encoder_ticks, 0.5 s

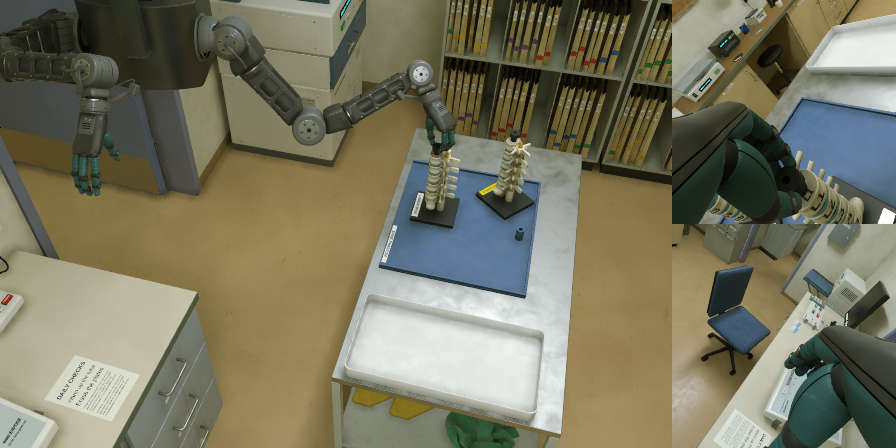R joints 110 7 -86 76 70 -90 76, 591 72 589, 3 3 -100, 99 -11 3, 96, tips 15 -12 123, 21 106 124, 4 106 125, -13 107 122. L joints 15 34 101 86 9 -95 -55, 75 836 285, -1 0 -100, -68 -73 0, 21, tips 15 -29 124, 24 -66 125, 7 -65 125, -10 -42 57. Torso joints 578. Base. Camera 1668 710 1604, -68 -8 -72, -9 100 -2
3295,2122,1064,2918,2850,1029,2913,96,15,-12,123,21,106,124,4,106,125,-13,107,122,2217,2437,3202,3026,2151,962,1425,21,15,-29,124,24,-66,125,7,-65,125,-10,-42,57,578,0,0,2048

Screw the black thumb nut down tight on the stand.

3295,2122,1064,2918,2849,1029,2913,96,15,-12,123,21,106,124,4,106,125,-13,107,122,2018,2663,3208,2600,2394,759,901,6,16,-43,120,23,-57,123,6,-59,123,-10,-42,57,578,0,0,2048
